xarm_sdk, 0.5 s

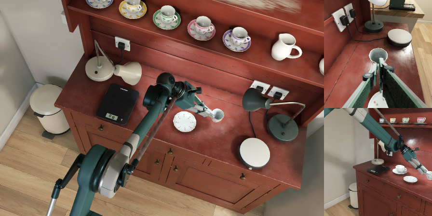R 575 -942 114, -44 -61 -66, -81 58 0, 4. Camera 69 -314 1475, 40 -28 -88, -45 -89 8
arm.set_servo_cartesian([575.2, -942.0, 113.5, -179.8, -48.8, -125.8])
arm.set_gripper_position(21)

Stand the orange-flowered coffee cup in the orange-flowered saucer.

arm.set_servo_cartesian([582.7, -893.7, 113.6, -179.8, -49.2, -111.3])
arm.set_gripper_position(1)
